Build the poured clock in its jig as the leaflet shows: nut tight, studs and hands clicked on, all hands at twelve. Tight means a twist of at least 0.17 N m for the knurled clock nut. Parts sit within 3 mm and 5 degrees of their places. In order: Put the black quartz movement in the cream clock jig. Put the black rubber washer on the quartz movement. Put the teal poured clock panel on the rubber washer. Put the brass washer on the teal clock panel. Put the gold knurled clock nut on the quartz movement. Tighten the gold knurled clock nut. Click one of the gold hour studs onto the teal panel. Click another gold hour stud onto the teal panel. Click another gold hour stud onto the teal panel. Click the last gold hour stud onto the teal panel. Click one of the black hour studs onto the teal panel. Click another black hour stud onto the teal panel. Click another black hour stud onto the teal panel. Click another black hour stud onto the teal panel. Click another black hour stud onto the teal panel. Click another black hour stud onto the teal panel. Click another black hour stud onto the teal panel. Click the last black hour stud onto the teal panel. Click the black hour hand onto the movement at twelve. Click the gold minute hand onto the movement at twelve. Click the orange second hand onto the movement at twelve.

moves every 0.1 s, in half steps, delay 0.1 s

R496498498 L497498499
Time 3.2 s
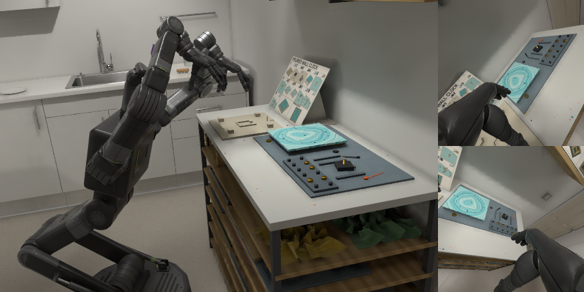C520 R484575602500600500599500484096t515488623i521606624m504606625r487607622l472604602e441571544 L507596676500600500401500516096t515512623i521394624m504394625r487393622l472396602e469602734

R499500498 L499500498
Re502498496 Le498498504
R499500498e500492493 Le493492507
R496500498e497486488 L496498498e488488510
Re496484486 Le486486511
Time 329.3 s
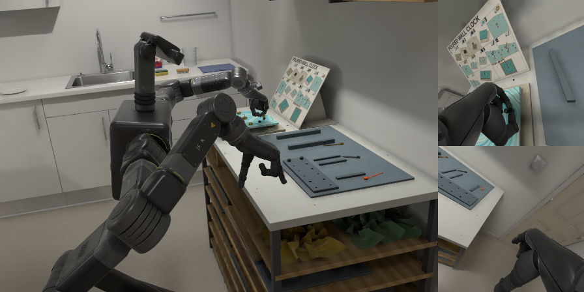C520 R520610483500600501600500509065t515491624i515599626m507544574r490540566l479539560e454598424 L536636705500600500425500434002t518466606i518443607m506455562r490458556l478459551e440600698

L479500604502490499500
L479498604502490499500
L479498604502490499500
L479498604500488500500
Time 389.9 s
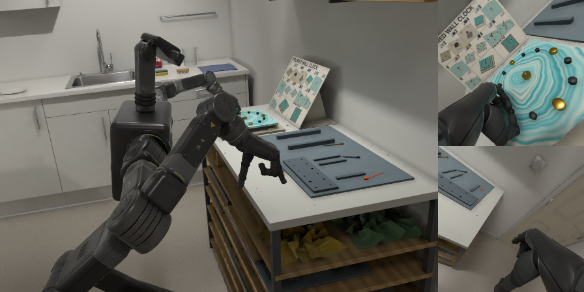C520 R520610484500600501600500509065t515491624i515599626m507544574r490540566l479539560e455598424 L504648749500600500401500490007t518470606i519440607m506455562r490457556l478458551e423601698

Lt499499500i499498500m500501506r500502506l501502505
Lr500501504l500502504
Lm500500506r500503505l501502504
Lm500500505r500502504l500501504
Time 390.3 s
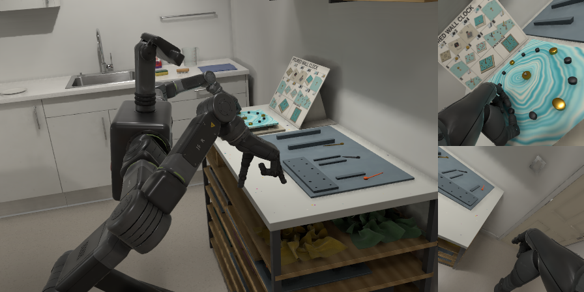C520 R520610484500600501600500509065t515491624i515599626m507544574r490540566l479539560e455598424 L504648749500600500401500490008t518469606i518437608m506456568r490459560l478460555e423601698

L501496497m500500502
Lm500500502r500500502
Lm500500502r500500502l501500502
hold
L502498499r500499501
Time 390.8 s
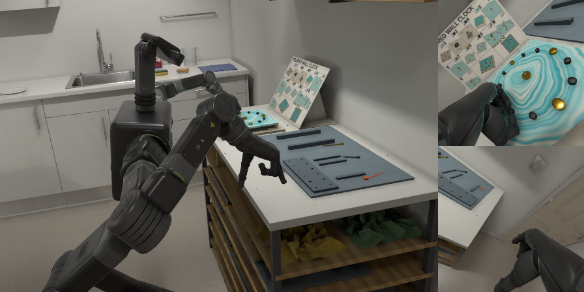C520 R520610484500600501600500509065t515491624i515599626m507544574r490540566l479539560e455598424 L504647749500600500401500490007t517469606i518437608m506456573r490461565l479461559e423601698

Lt500495500i501505500m500500501r500499501
hold
hold
Lt500502500i500505500
Lt500500499i500502499r500500499
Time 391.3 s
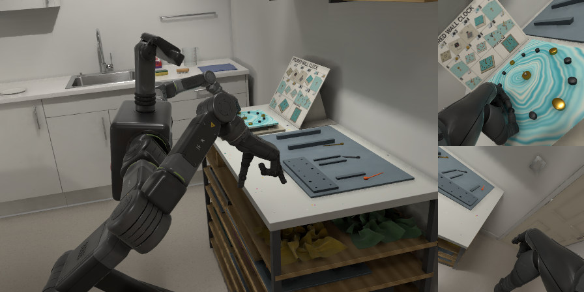C520 R520610484500600501600500509065t515491624i515599626m507544574r490540566l479539560e455598424 L504647749500600500401500490002t517466607i519441608m507456574r490460566l479461560e423601698

Lt501496497i501504497m500500497r500500497l500500498
Lt501492496i501505496
Lm500500497r500500497l501500497
Lt501493497i501507497m500500497r500500497l501499497
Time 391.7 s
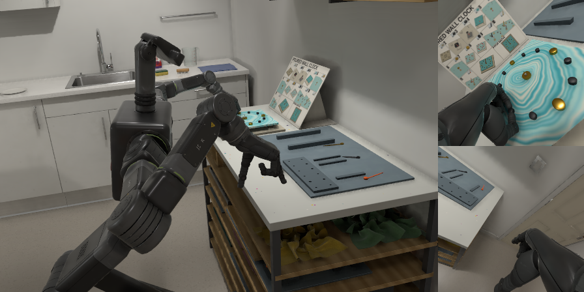C520 R520610484500600501600500509065t515491624i515599626m507544574r490540566l479539560e455598424 L504647749500600500401500490002t518466605i519442607m507456572r490460564l479461558e423601698

Lm500500497r500500497
Lm500500497r500500497l500500498
Lm500500497r500500497l500500498
hold
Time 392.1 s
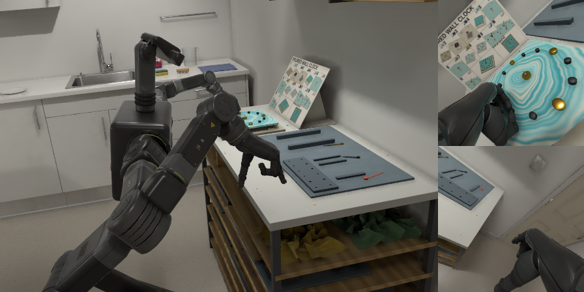C520 R520610484500600501600500509065t515491624i515599626m507544574r490540566l479539560e455598424 L504647749500600500401500490001t518466606i518443608m507456568r490460561l479460555e423601698

Lm500500497r500499497l500499498
hold
Lm500500497l500499498
L502500499
Lm500499498r499499499
L501502497
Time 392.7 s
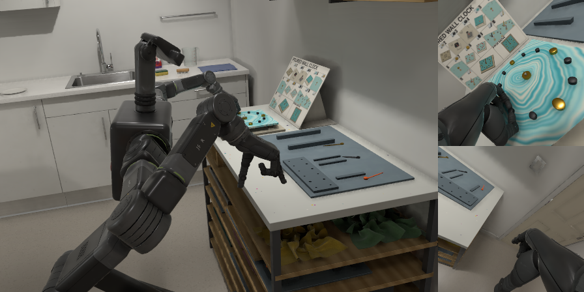C520 R520610483500600501600500509065t515491624i515599626m507544574r490540566l479539560e455598424 L504648749500600500401500490001t518466606i518443608m507456563r490459557l479459552e423601698

L501504497
L502504499
L502504499r500498499l500499499
hold
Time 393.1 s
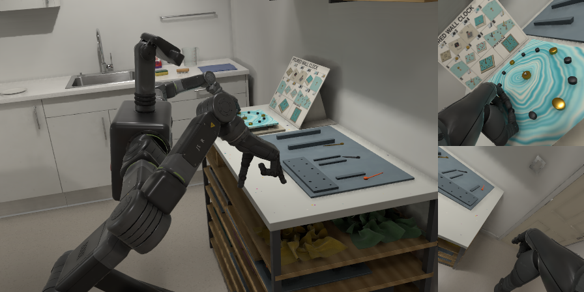C520 R520610483500600501600500509065t515491624i515599626m507544574r490540566l479539560e455598424 L504648749501600500401501490002t518466606i518443607m507455563r490458556l478459552e423601698

hold
L501500497
L501498497
L502494499
L502492499
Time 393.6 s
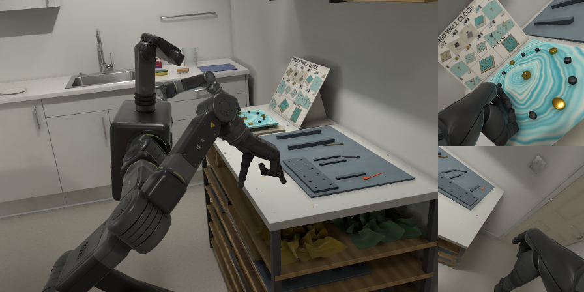C520 R520610484500600500600500509065t515491624i515599626m507544574r490540566l479539560e455598424 L504648749500600499401500490002t518466606i518443608m507455563r490457556l478458551e423601698

hold
Lt500492497i501508496
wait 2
L501498497t501496498i501504498
Lt500500499i500500499
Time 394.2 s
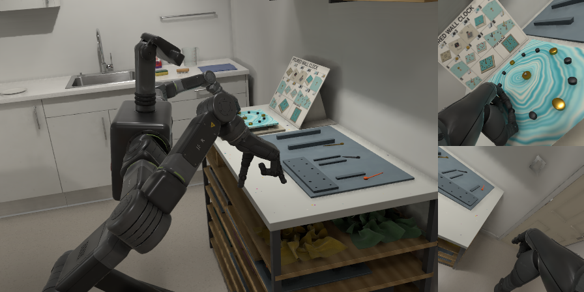C520 R520610484500600500600500509065t515491624i515599626m507544574r490540566l479539560e455598424 L504647749500600500401500490002t517466606i518443608m507455563r490457556l478458551e423601698

Lt500501500i500499500
Lt500502500i500498500
L502486499t500503501i500498500
L502470499t500503499i499497499
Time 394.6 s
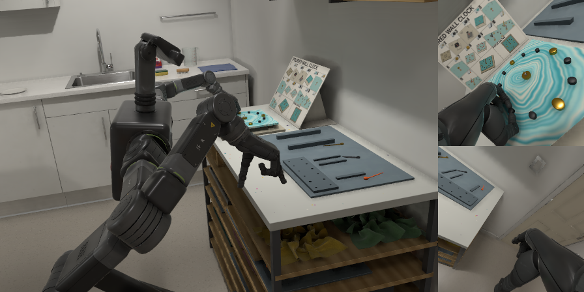C520 R520610483500600501600500509065t515491624i515599626m507544574r490540566l479539560e455598424 L504647749500600500401500490004t517467607i518441608m507455563r490457556l478458551e422601698

L501456497t500503499i499495499m500501502r500501501l500501501
L501450497m500501506r500501502
L502454499i500498500m500502507r500502506l501502505
L502466499m500501507r500501504l501501504
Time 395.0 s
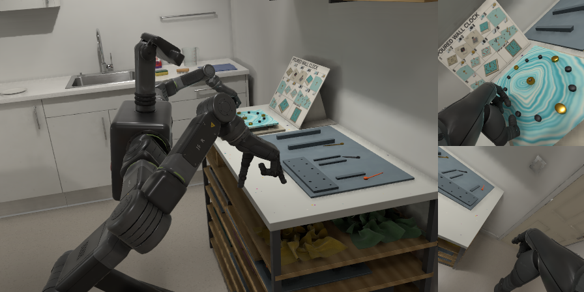C520 R520610483500600501600500509065t515491624i515599626m507544574r490540566l479539560e455598424 L504638749501600500401500490010t517471606i518436607m507456566r490458557l478459552e423600698

L502482499t500499501m500500506r500502507l501501506
L501492497r500501505
Ll500501504
Lr500500502l500500502
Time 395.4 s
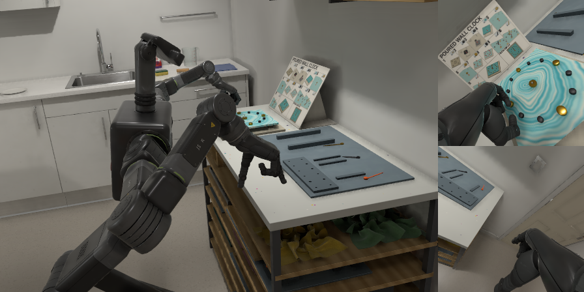C520 R520610484500600501600500509065t515491624i515599626m507544574r490540566l479539560e455598424 L504635749500600500401500490009t517470607i518436608m507457573r490460564l479460558e424600698

L502498499l500500501 B500500499
B500500493
B501500481
Lm500500501 B503501468
B504501455
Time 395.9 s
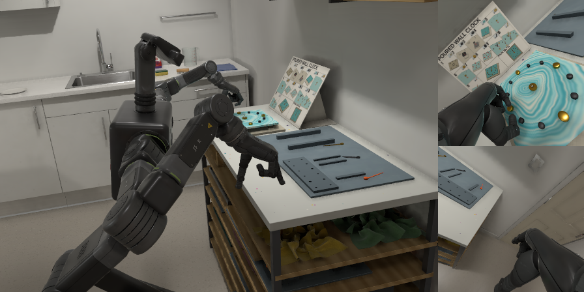C520 R518610481500600500600500506065t515491624i515599626m507544574r490540566l479539560e452598423 L508635747500600499400500492008t517470607i518436608m507456573r490460566l478461559e428600698

B504501444
B504501437
B505501431
B505501426
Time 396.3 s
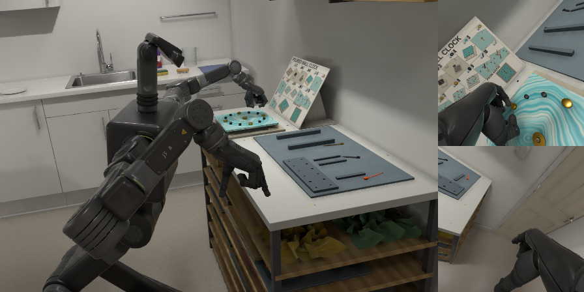C520 R506610468500600501600500490065t515491624i515599626m507544574r490540566l479539560e431598422 L539636732500600499400500508008t517470607i518436608m507457574r490460566l478461559e452600697

B505501425
B505501428
B505502432
B505502440
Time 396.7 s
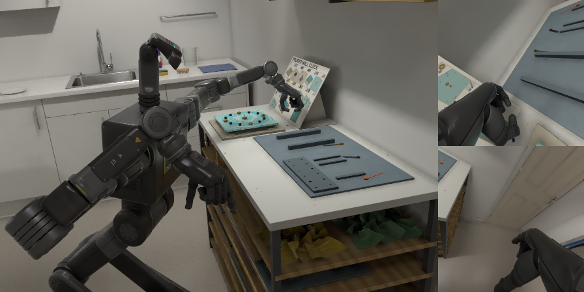C520 R486610454500600501595500468065t515491624i515599626m507544574r490540566l479539560e402598425 L577635704500600499405500530008t517470607i518436608m507457574r490460566l478461559e484600688

B504501449
B503500460
B502500473
B501500486
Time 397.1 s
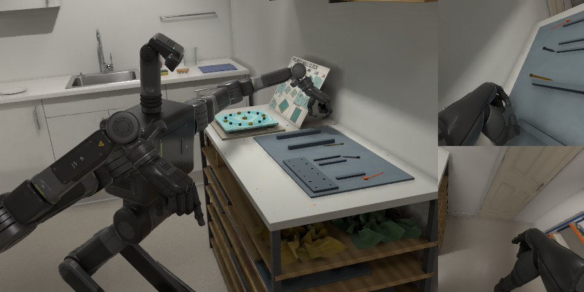C520 R470610447500600501589500454065t515491624i515599626m507544574r490540566l479539560e383598432 L600636679500600500411500545008t517470607i518436608m507457574r490460566l478461559e505600679

hold
hold
hold
hold
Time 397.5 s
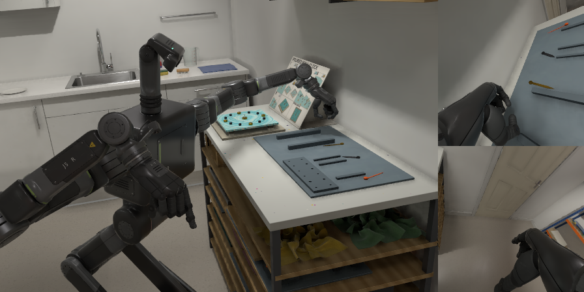C520 R467610446500600501587500451065t515491624i515599626m507544574r490540566l479539560e380598433 L603635675500600500412500547008t517470607i518436608m507457574r490460566l478461559e508600677

Lt500501500i500499500
L501498490500494500500
L504498483500486500500
L506498472500478500500
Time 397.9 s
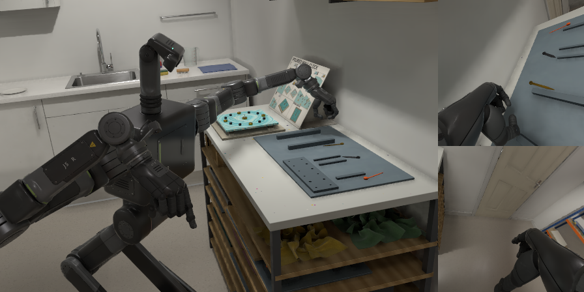C520 R467610446500600501587500451065t515491624i515599626m507544574r490540566l479539560e380598433 L603635674500600499410500545009t517470607i518435608m507457574r490460566l478461559e508600677

L509498466500470500500
L509498459502466499500
L509496456501464497500
L509498456499464498500
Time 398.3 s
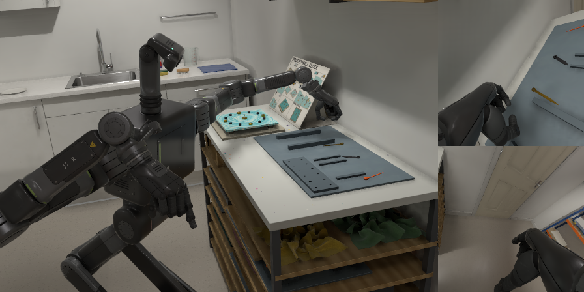C520 R467610446500600501587500451065t515491624i515599626m507544574r490540566l479539560e380598433 L605635667500600500403500524010t517471607i518435608m507456574r490460566l478461559e506600678

L509498456499462498500
L511498455499462498500
L511498455500464500500
L511498455500464500500
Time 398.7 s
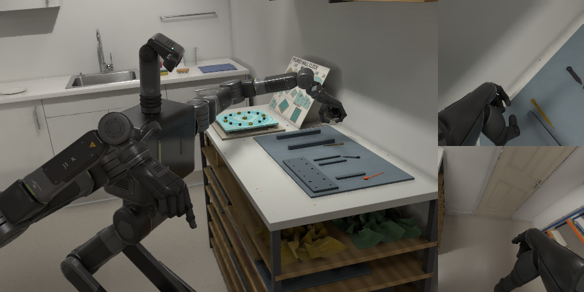C520 R467610446500600501587500451065t515491624i515599626m507544574r490540566l479539560e380598433 L607635658502600499400502497010t517471607i518435608m507456574r490460566l478461559e506599678

L511498457502462499500
L511498457501462497500
L509498456501462497500
L509498456500464500500
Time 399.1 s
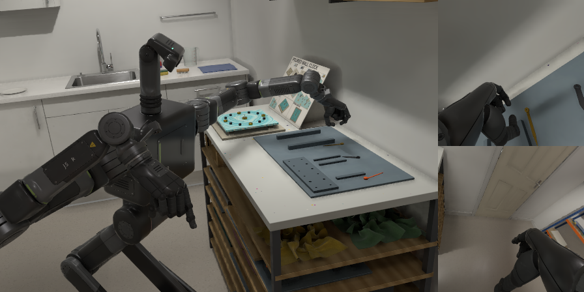C520 R467610445500600501587500451065t515491624i515599626m507544574r490540566l479539560e380598433 L609635649503600501405503470010t517471607i518435608m507456574r490460566l478461559e512600675

L509498456500464500500
L512498456502462499500
L511498457502462499500
L511498457502464499500
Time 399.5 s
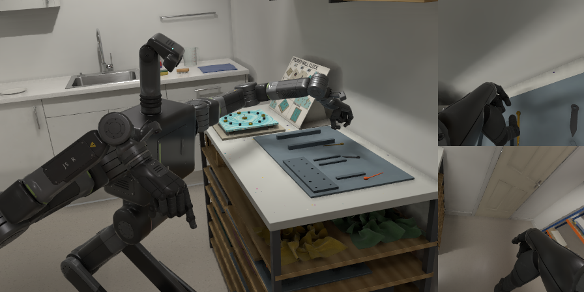C520 R467610445500600501587500451065t515491624i515599626m507544574r490540566l479539560e380598433 L611635640504600502417504445010t517471607i518435608m507456574r490460566l478461559e521601668

L509498456502464499500
L509498456502464499500e548494452
L511498457502464499500e547494448
L511500457502462499500
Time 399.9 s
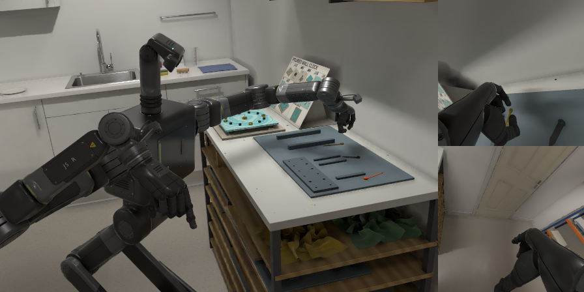C520 R467610445500600501587500451065t515491624i515599626m507544574r490540566l479539560e380598433 L614635631504600504434505425010t517471607i518435608m507456574r490460566l478461559e532601659

L511504457500462500500
L511504457500464500500
L511506457503464501500
L509514459503464501500
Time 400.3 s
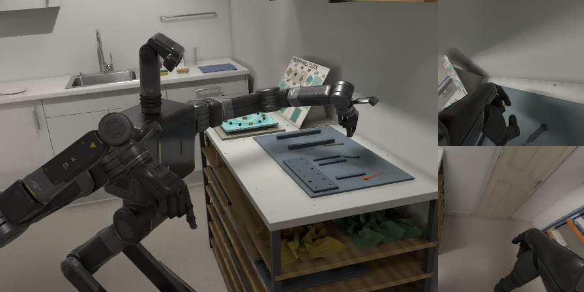C520 R467610445500600501587500451065t515491624i515599626m507544574r490540566l479539560e380598433 L616636622503600505457506410010t517471607i518435608m507456574r490460566l478461559e541602647

L509524459502464499500
L509540459502464499500
L508554464500468500500
L505554478500480500500
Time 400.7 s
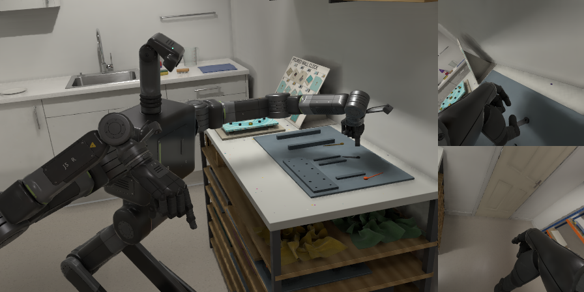C520 R467610445500600501587500451065t515491624i515599626m507544574r490540566l479539560e380598433 L618643613502600507483507402010t517471607i518435608m507456574r490460566l478461559e548604632

L502542492500492500500
L499522498
hold
hold
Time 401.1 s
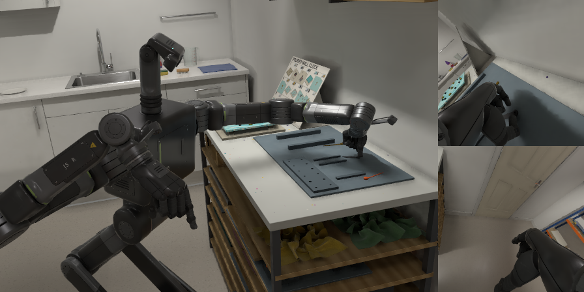C520 R467610445500600501587500452065t515491624i515599626m507544574r490540566l479539560e380598433 L619651611501600507489507401010t517471607i518435608m507456574r490460566l478461559e550608626

hold
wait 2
L498498504
hold
hold
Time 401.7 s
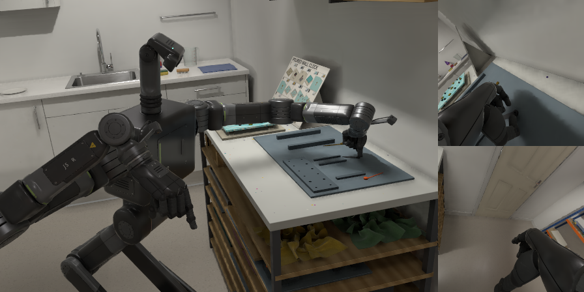C520 R467610445500600501587500451065t515491624i515599626m507544574r490540566l479539560e380598433 L618651611501600507489507401010t517471607i518435608m507456574r490460566l478461559e550608626

L498498501
hold
L498500501
L497512502e501500502
L498522504e497502507
L498522504
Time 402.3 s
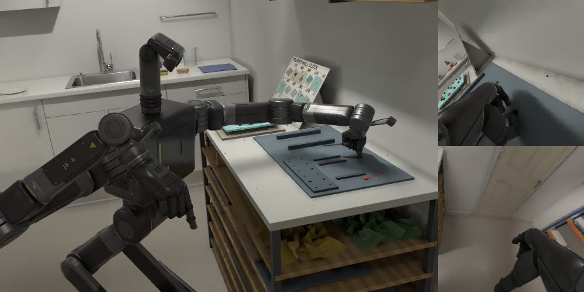C520 R467610445500600501587500451065t515491624i515599626m507544574r490540566l479539560e380598433 L618654611501600507489507401010t517471607i518435608m507456574r490460566l478461559e549609627

L498514501
L498506501
hold
hold
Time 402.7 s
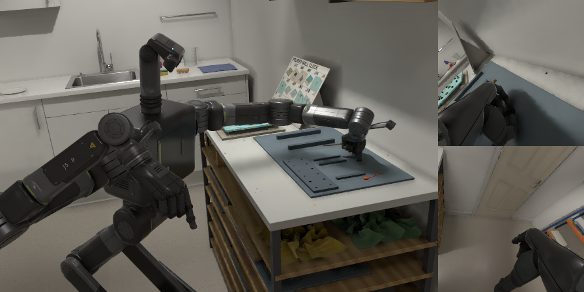C520 R467610445500600501587500451065t515491624i515599626m507544574r490540566l479539560e380598433 L618655611501600507489507401009t517470606i518435608m507456574r490460566l478461559e549609627

hold
Lt500496500i500505500
hold
Li500505500
L499502503t500497501i501505500
Li500505500
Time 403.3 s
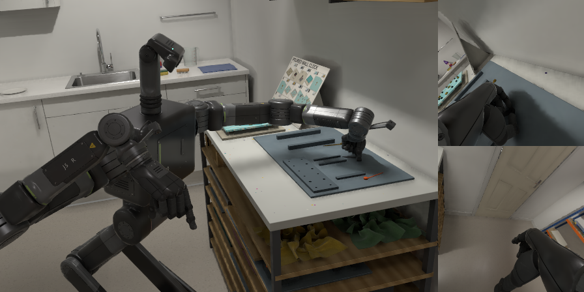C520 R467610445500600501587500451065t515491624i515599626m507544574r490540566l479539560e380598433 L618655611501600506489506401005t517468606i518440608m507457574r490460566l478461559e549609627

Lt500498501i500505500
Lt500501500i500501499
Lt501498498i501503497m500500498r500500499l500500499
Lt501495497i501505496m500500497r500500497l501500497
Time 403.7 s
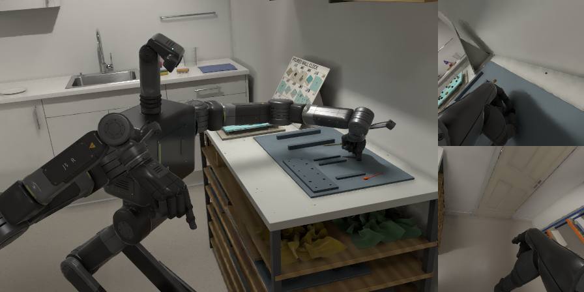C520 R467610445500600501587500451065t515491624i515599626m507544574r490540566l479539560e380598433 L618655611501600506489507401003t517467606i518443608m507456574r490460566l478461559e549609627

Lt501496498i501504498m500500497
Lm500500497r500500497
Lt500496498i501506497m500500497r500500497l501500498
Lm500500497l500500498
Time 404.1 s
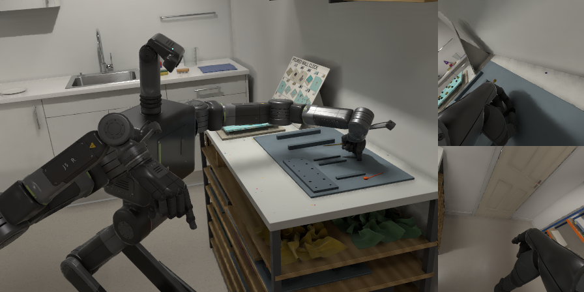C520 R467610445500600501587500451065t515491624i515599626m507544574r490540566l479539560e380598433 L618655611501600507489507401002t518466606i519442608m507456570r490460562l479461556e549609627

Lm500500497r500500497l500500498
L499500503m500500497r500500497l500500498
L499498503
L499492503m500500497r500499498l500499498
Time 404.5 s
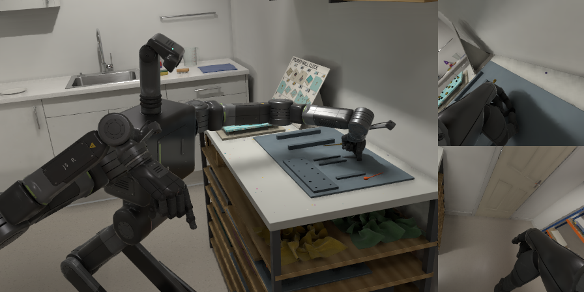C520 R467610445500600501587500451065t515491624i515599626m507544574r490540566l479539560e380598433 L618655611501600507489507401002t518466606i518442608m507456567r490460559l479461554e549609627

L499486503
L499480503t499495498i501507497m500499497r500499498l500499498
L498480501
L496474500500504500500t499497499i501505498r499499499l500499499
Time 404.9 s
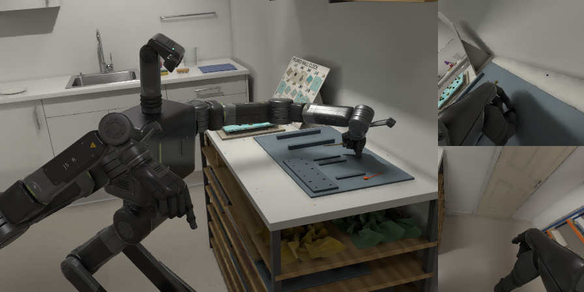C520 R467610445500600501587500451065t515491624i515599626m507544574r490540566l479539560e380598433 L618653612501600507489507401002t518466606i518443608m507456564r490459557l478459552e549608627

L494464502500508500500t500498499i501503498m500500501r499498500l500499500
L489454505500516500500m500500502r499499501l500500501
L481448508500524500500m500500503r500500502l501500502
L475450509500532500500i500503499l501501502
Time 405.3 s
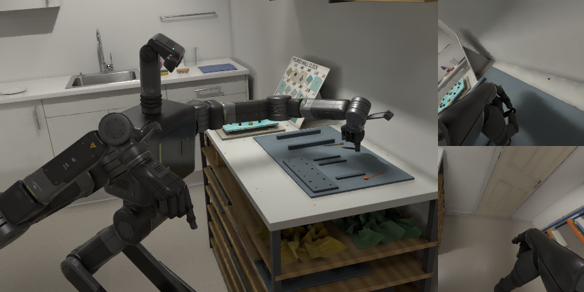C520 R468610445500600501587500451065t515491624i515599626m507544574r490540566l479539560e380598433 L617645612502600507480507402002t518466606i519443608m507455564r490458557l478459552e549606630

L475460509500534500500
L473472510500536500500
L472480509500536500500
L474486507500536500500
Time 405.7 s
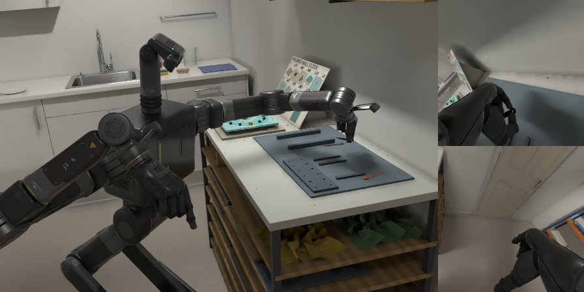C520 R467610445500600501587500452065t515491624i515599626m507544574r490540566l479539560e380598433 L611638614504600506456507410002t518466606i518443608m507455566r490458559l479460553e544603642

L475490509500536500500
L473490510500536500500
L473492510498536501500
L475494509498536501500
